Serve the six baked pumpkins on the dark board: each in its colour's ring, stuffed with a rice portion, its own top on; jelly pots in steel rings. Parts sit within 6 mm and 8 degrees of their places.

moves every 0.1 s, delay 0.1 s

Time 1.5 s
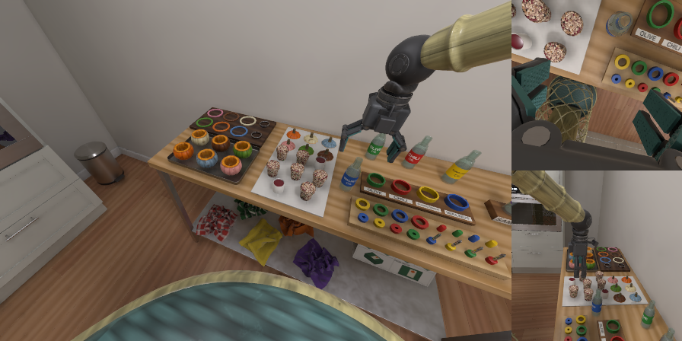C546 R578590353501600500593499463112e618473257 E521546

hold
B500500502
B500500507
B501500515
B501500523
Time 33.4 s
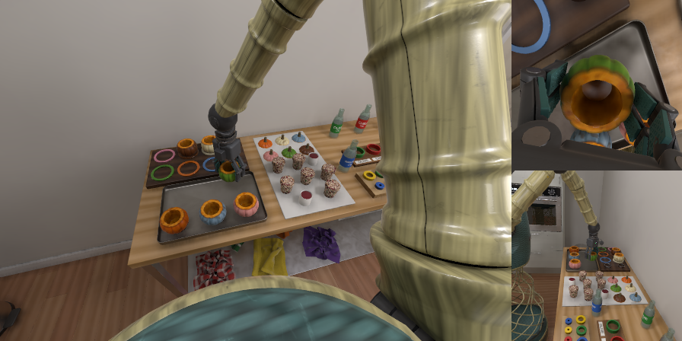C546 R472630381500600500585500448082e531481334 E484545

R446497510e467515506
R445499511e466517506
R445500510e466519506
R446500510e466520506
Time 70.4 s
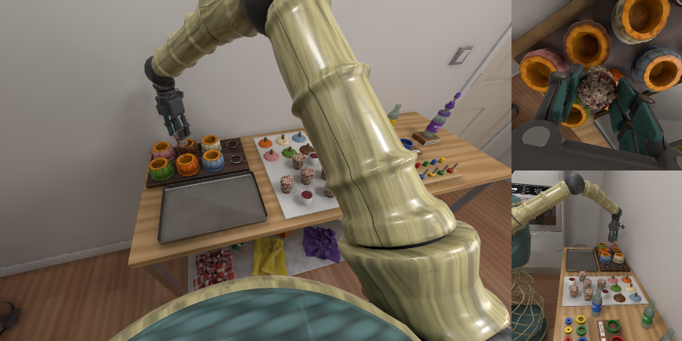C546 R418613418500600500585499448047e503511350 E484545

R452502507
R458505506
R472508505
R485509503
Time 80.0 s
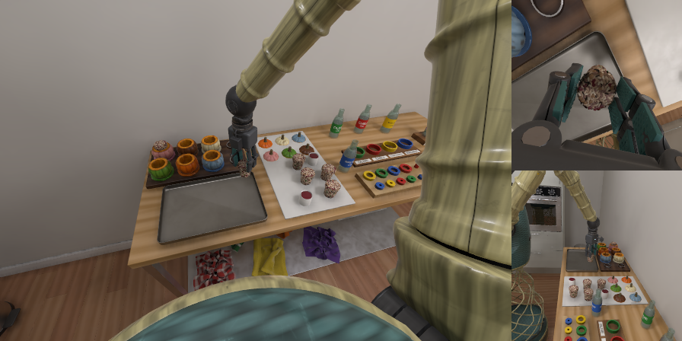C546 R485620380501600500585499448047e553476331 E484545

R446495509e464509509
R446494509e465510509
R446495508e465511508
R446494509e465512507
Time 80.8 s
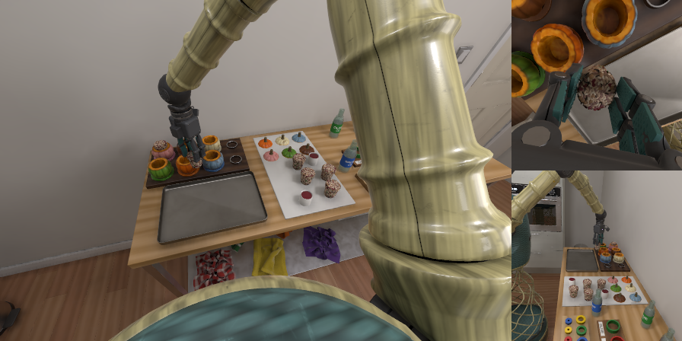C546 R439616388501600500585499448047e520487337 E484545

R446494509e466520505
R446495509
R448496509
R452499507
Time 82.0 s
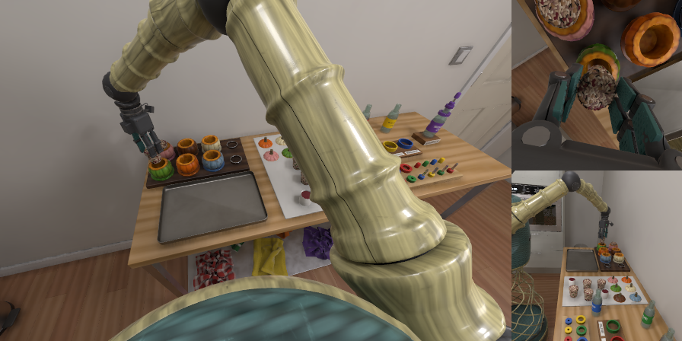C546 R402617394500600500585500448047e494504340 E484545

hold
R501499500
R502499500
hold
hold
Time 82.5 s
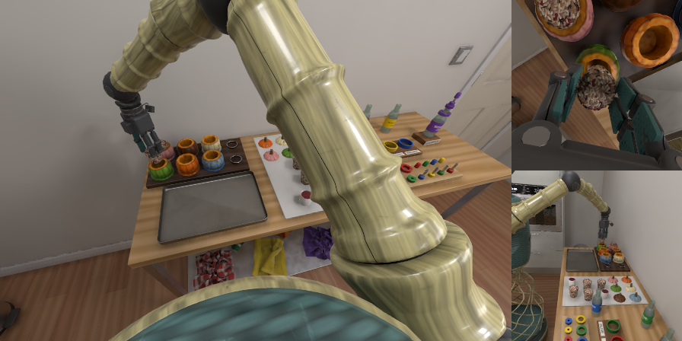C546 R403617395500600500585500448047e495504340 E484545

hold
R500509500
R500519500
R499526500
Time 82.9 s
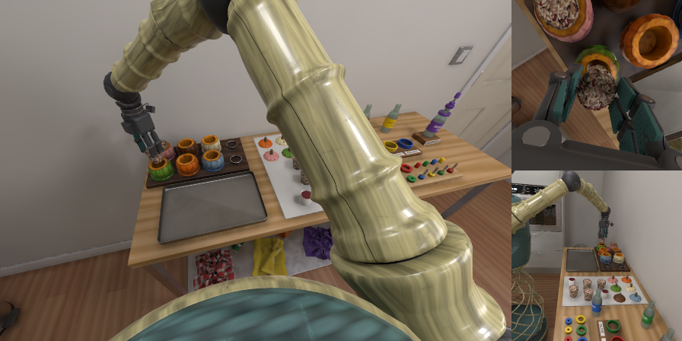C546 R403619395500600500585500448047e494506341 E484545

R499526500
R500521499
R501514499
R501507500
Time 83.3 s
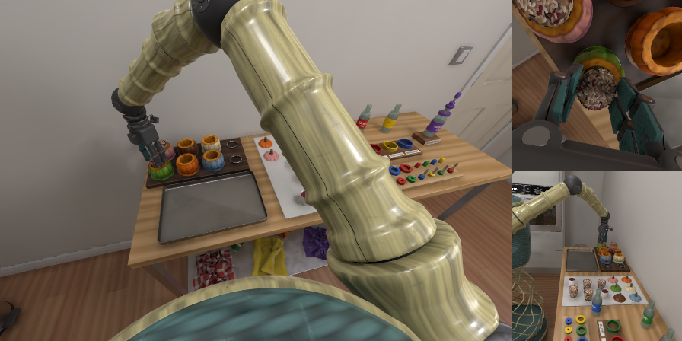C546 R402629395500600500585500448047e491510343 E484545

R500502500500500500514
hold
R500500499
hold
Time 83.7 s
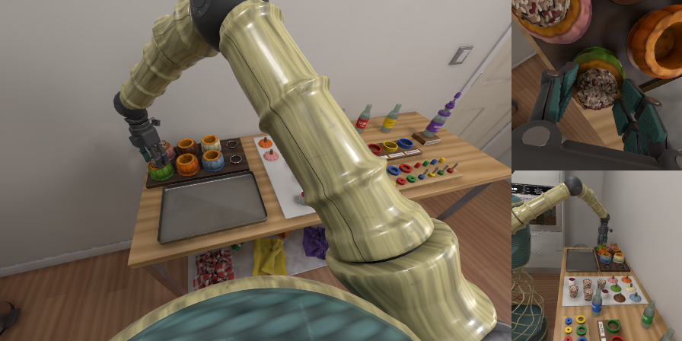C546 R402631395500600500585500448061e491510343 E484545

R500500500
hold
hold
R500492500
R502484500
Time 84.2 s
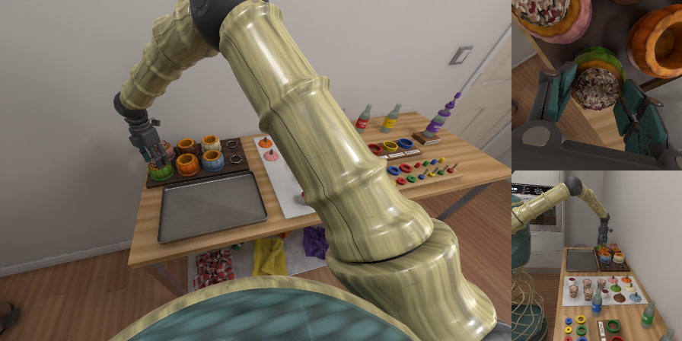C546 R402630395500600500585500448061e491510342 E484545

R512481498
R525486495500500500506e523481500
R540492494
R550497493
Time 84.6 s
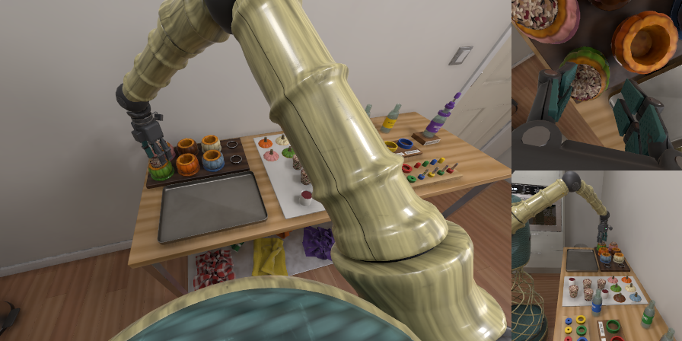C546 R413624393500600501585500448067e500501341 E484545

R554499492
R554500491e538478499
R554501491e539481500
R554501492
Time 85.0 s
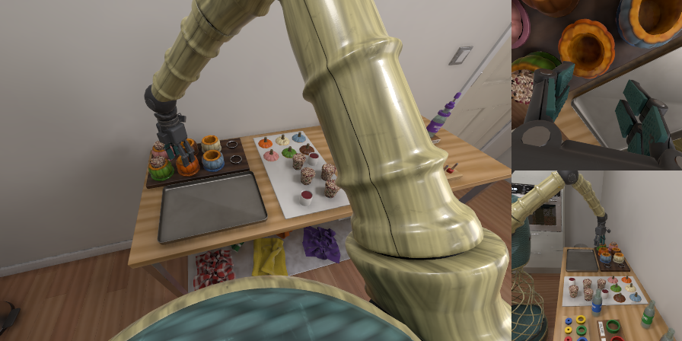C546 R436624389500600501585501448067e516491340 E484545

R554500492
R554500491
R554500492e538486495
R554501492e540488496
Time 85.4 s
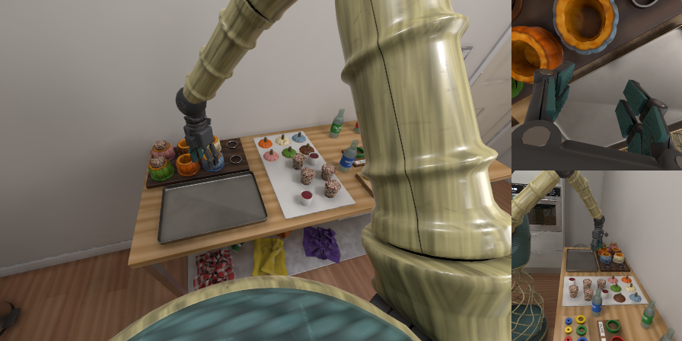C546 R459624385499600501585501448067e533484338 E484545

R555501492
R554500492
R553500491e537490491
R554500492e539491491
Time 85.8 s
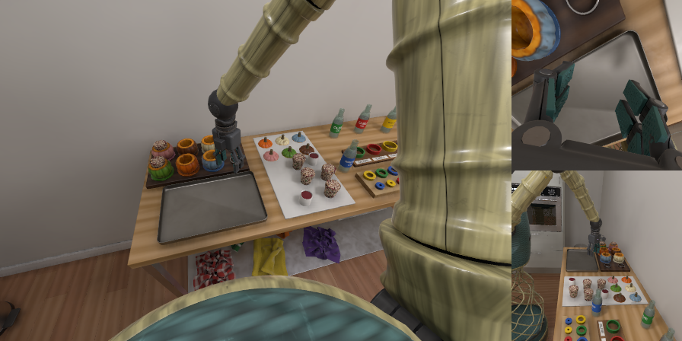C546 R483625381499600500585501448067e549478334 E484545

R555501493e538492490
R554501492e537493489
R553500492e538494487
R554500492e538494486
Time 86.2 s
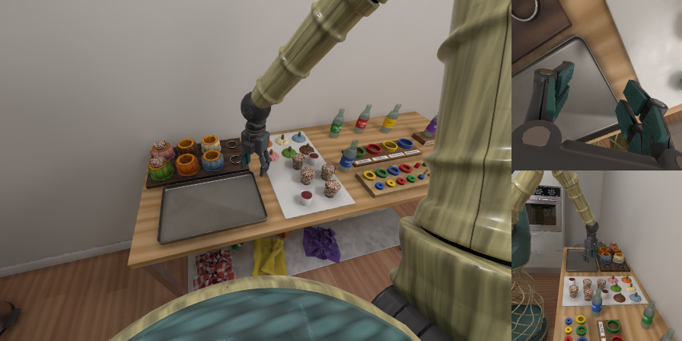C546 R507625378499600500585501448067e567475329 E484545

R554501492e538495485
R554501492e538497483
R554500492e538498482
R554500492e538498481
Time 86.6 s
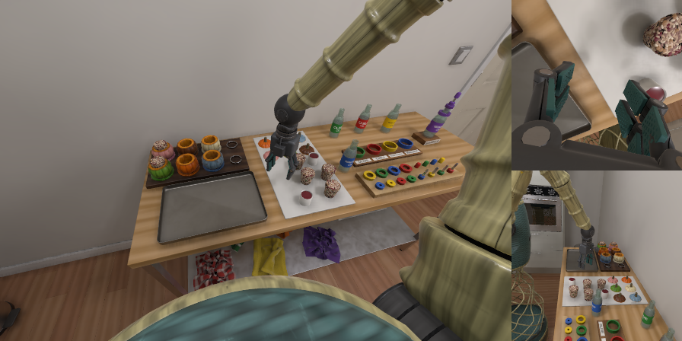C546 R530626374499600500585501448067e585474322 E484545

R554500492e538499480
R554500492e538501478
R554500493e537502476
R554501493e535503476
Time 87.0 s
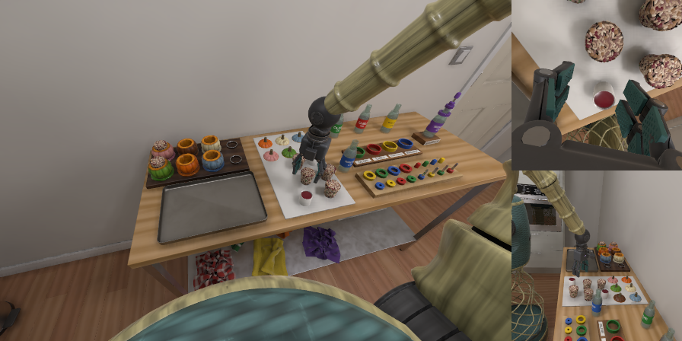C546 R553626370499600500585501448067e602475312 E484545

R551503493e531504479
R545507494e525504484
R531511497e514505495
R516512499e503503503
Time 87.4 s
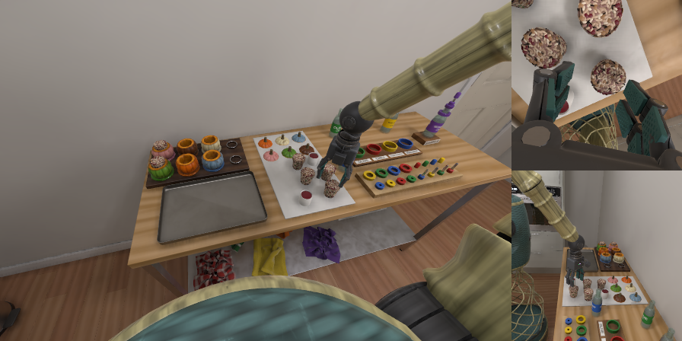C546 R572629367499600500585501448067e615478305 E484545

R506508500
R502502500
hold
R499499500
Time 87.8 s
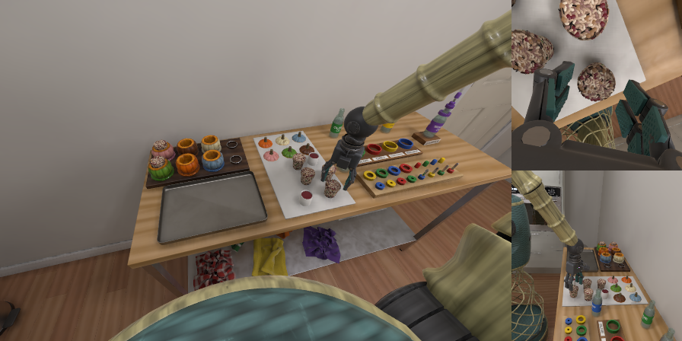C546 R574631367500600500585500448067e614478306 E484545

hold
hold
R499499500
R498499500
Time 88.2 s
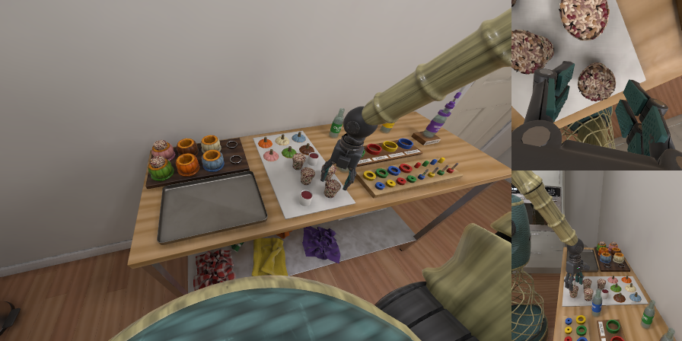C546 R574631367500600500585500448067e614478306 E484545

hold
R499500500
hold
hold
R500507499
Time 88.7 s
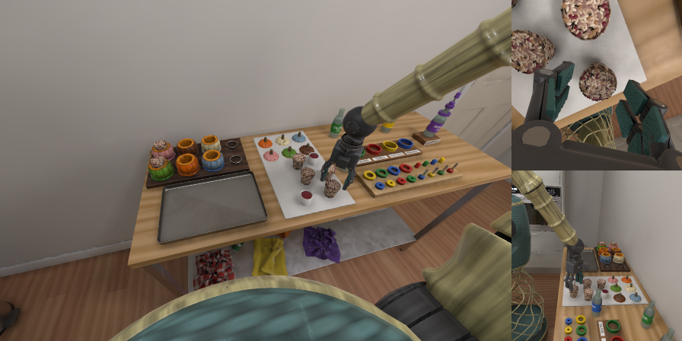C546 R573631367500600500585500448067e614478306 E484545

R500515499
R500516500
R500512500e497504510
R500506499e500503505
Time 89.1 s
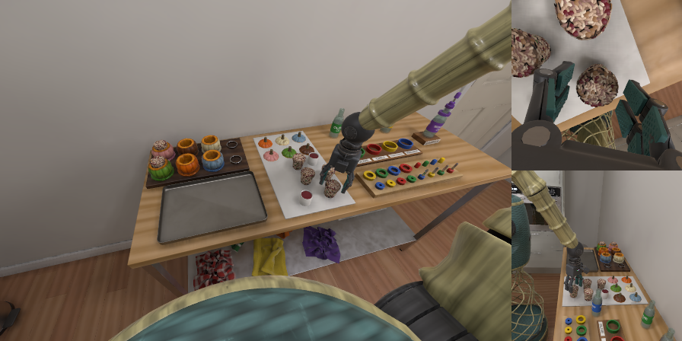C546 R574637367500600499585500448067e611480311 E484545

hold
hold
R499500500501500500479
hold
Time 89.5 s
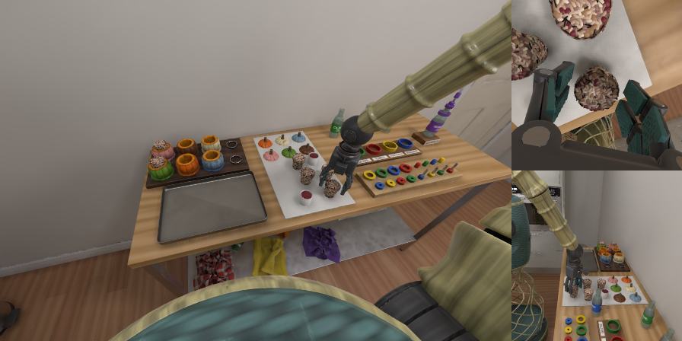C546 R574638367500600500585500448067e611480312 E484545

hold
hold
hold
hold
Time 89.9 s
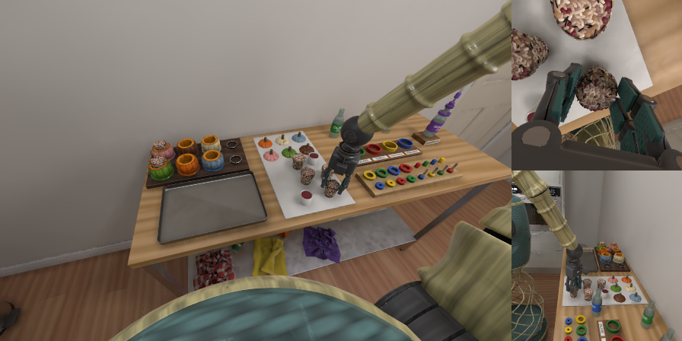C546 R573638367500600500585500448049e611480312 E484545

hold
hold
R500494500
R499487500
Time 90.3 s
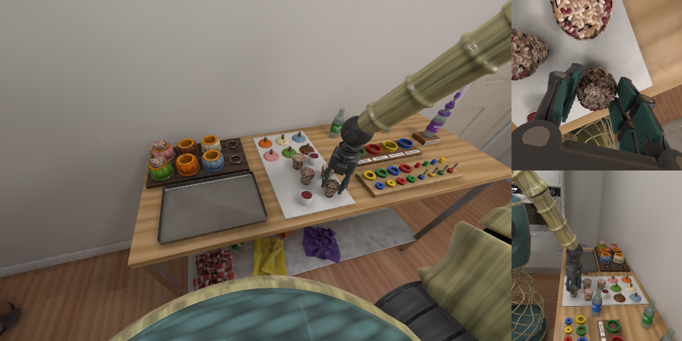C546 R574638367500600500585500448047e611479311 E484545

R495477501
R489469503e506492481
R478465508e501492486
R468467513e491492495
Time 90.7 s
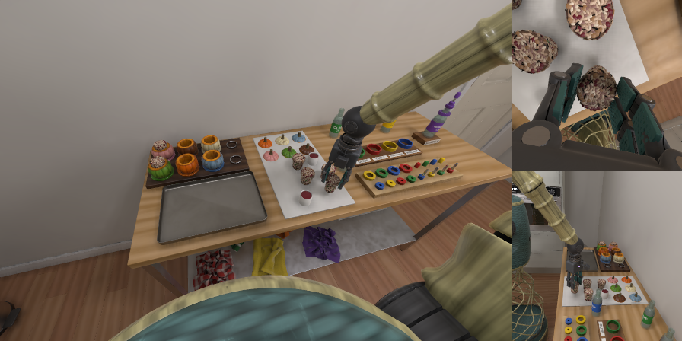C546 R570627368500600501585500448047e613476304 E484545

R459475517e480493507
R452483518e473496518
R450491519e469499525
R450495520e467501527
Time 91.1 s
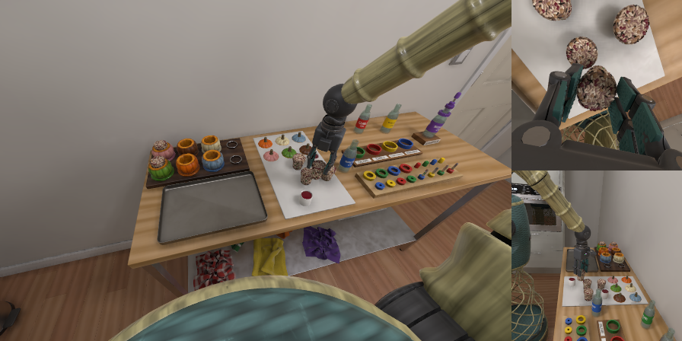C546 R552617375500600500585500448047e601473310 E484545

R449497520e465503527
R448498520
R448499520500500501500
R449498520e465507524
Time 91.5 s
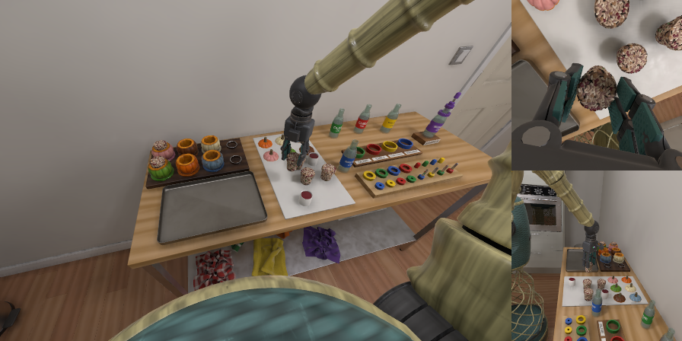C546 R530616384501600500585499448047e584474322 E484545

R449498520e466508523
R449498520e465509522
R449498520e464510520
R449499520e464511519
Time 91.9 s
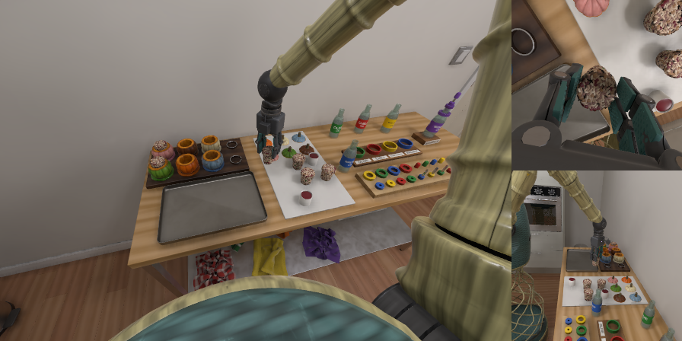C546 R508615393501600500585499448047e569477331 E484545

R449499520e464512519
R449498520
R449498521
R449498521
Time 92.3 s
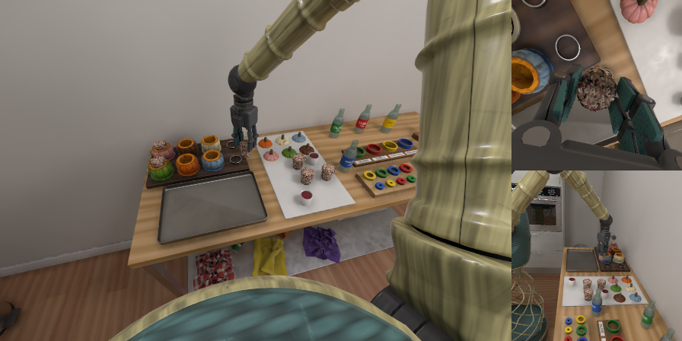C546 R486614402500600500585500448047e552482338 E484545

R450498520e465517516
R450498520
R450498520
R449498520
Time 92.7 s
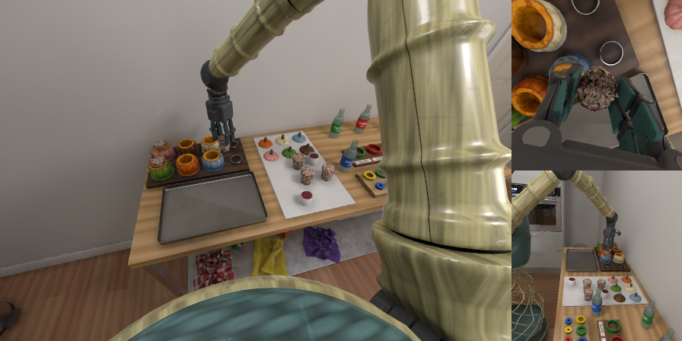C546 R464614411500600500585500448047e536490344 E484545

R449498520e464524512
R449499520
R451500521500500501500
R451500520
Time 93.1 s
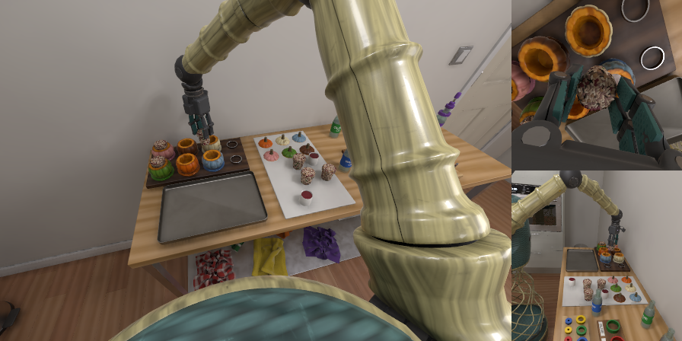C546 R442613420500600500585500448047e519501349 E484545

R455503517
R462507515
R474509511e479523507
R486509506e489515505
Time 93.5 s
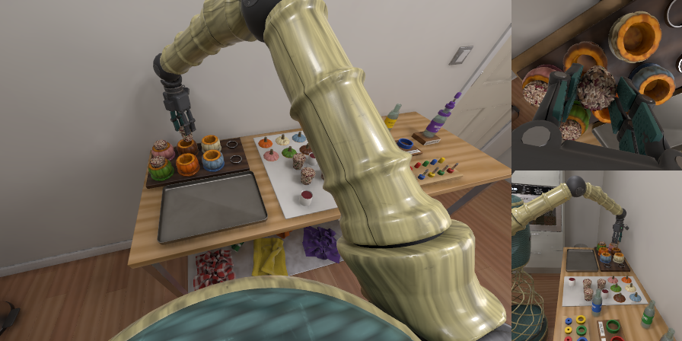C546 R424615427500600499585499448047e506513353 E484545

R496505503e496506502
R500502500e500502501
hold
hold
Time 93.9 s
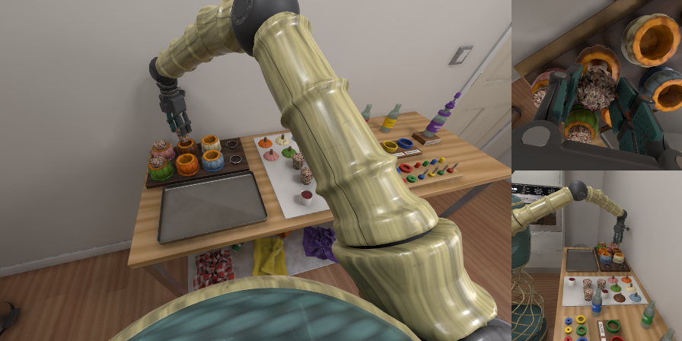C546 R422617428500600500585500448047e505515353 E484545

hold
hold
R501499500
R502499500
hold
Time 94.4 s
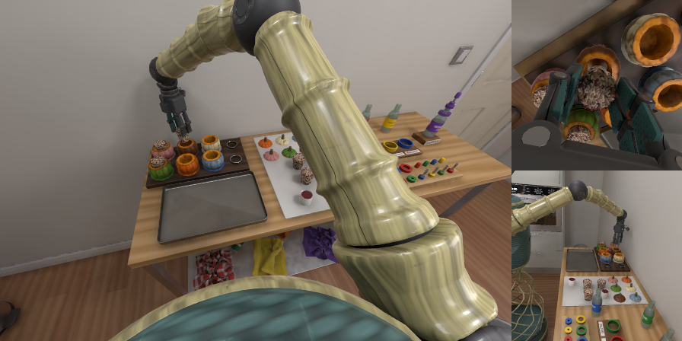C546 R422617428500600500585500448047e505515353 E484545

hold
hold
R500508500
R500518500
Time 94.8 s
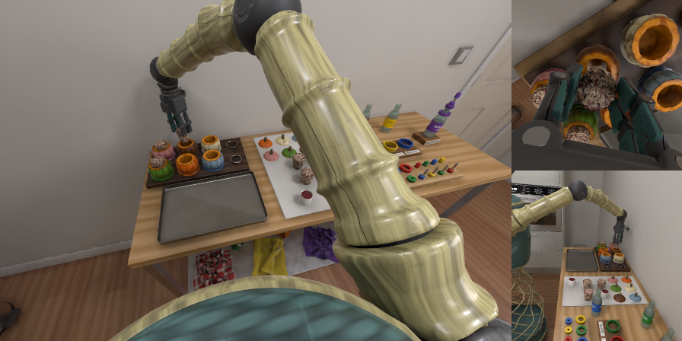C546 R422618428500600500585500448047e505515354 E484545

R500526500
R499527500
R499522499
R500513500
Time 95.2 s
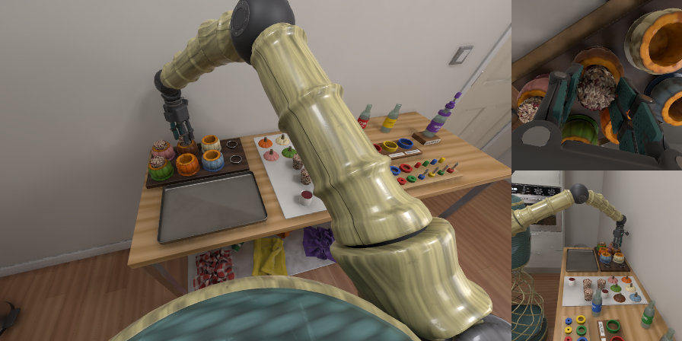C546 R422629428500600500585500448047e503520355 E484545

R500506500
R500503499500500500514
hold
R500500500
